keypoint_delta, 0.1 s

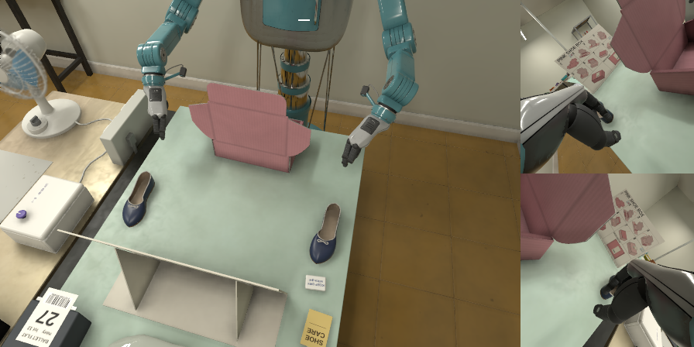R -316 750 779, -11 98 -15, 15 -13 -98, 14, tips 15 26 124, 16 66 125, 6 44 74. L 229 748 654, -16 98 -8, 65 16 74, 13, tips 15 -27 124, 15 -67 125, 6 -44 74. Base. Camera 850, -2 78 63, 100 3 0

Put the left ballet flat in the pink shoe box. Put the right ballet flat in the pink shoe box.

R499502476494499499483500507t500500500i500501500m500500500 L492502483501501503505500489t500500500i500500500m500500500 B500500500
